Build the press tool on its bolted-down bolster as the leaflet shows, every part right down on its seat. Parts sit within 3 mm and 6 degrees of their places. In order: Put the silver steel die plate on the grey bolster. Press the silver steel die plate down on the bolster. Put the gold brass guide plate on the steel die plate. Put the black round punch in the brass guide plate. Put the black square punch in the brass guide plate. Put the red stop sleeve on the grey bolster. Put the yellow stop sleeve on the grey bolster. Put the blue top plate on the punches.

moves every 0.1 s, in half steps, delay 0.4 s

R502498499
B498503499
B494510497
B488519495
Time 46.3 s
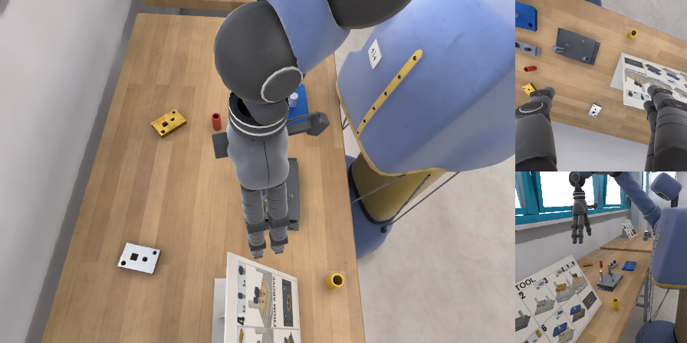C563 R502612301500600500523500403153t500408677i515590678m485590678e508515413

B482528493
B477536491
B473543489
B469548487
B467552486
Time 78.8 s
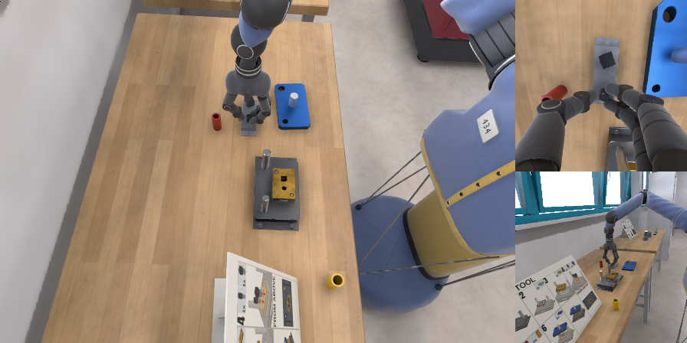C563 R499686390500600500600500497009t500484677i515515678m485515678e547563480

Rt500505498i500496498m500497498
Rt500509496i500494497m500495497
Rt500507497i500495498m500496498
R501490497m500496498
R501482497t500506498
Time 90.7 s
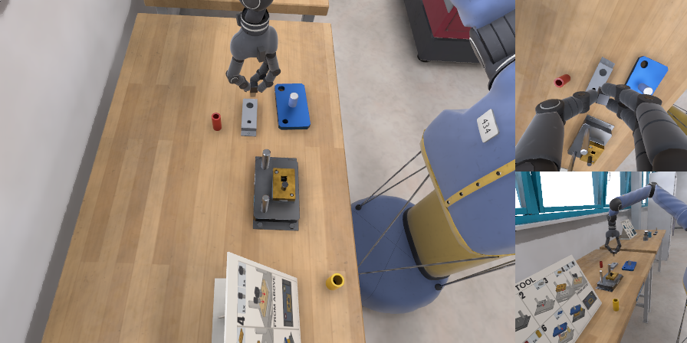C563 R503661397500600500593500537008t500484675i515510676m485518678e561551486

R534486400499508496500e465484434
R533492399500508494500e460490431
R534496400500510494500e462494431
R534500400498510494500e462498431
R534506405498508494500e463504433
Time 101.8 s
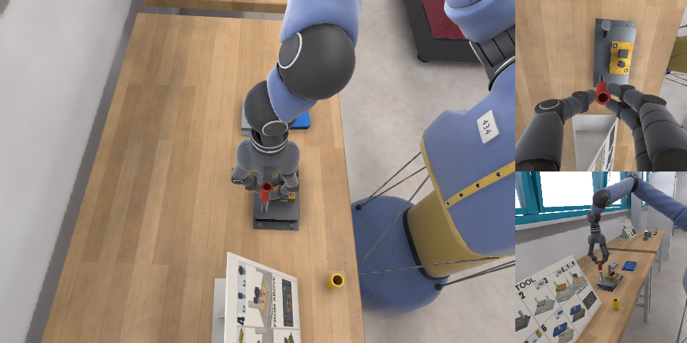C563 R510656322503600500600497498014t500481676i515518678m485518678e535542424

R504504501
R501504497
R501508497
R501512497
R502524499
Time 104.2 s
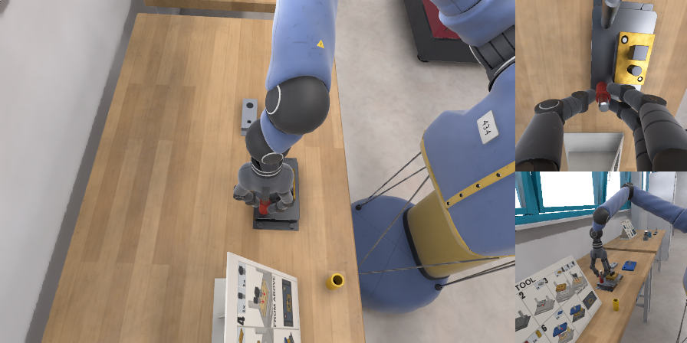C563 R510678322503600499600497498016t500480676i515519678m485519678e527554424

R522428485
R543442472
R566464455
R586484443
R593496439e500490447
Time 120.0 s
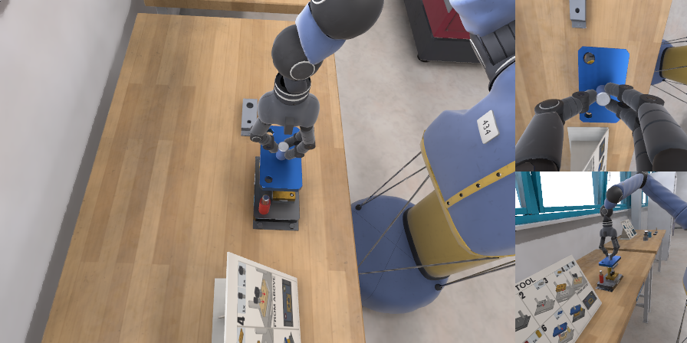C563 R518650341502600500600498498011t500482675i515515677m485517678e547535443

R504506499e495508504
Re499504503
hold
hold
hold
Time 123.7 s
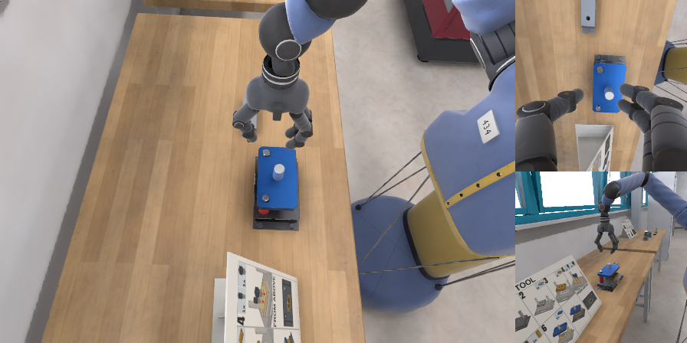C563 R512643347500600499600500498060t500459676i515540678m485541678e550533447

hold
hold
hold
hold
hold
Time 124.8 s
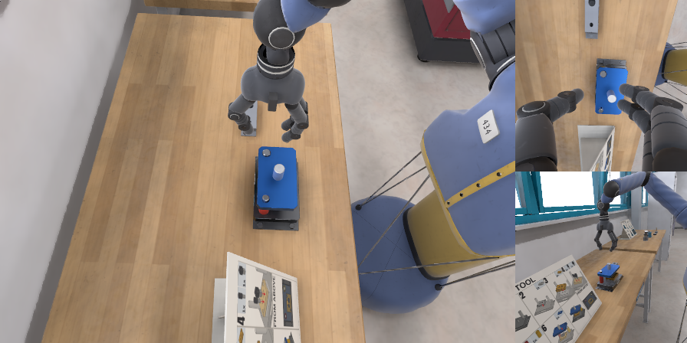C563 R510642349500600500600500498060t500458676i515540678m485541678e552532449

done
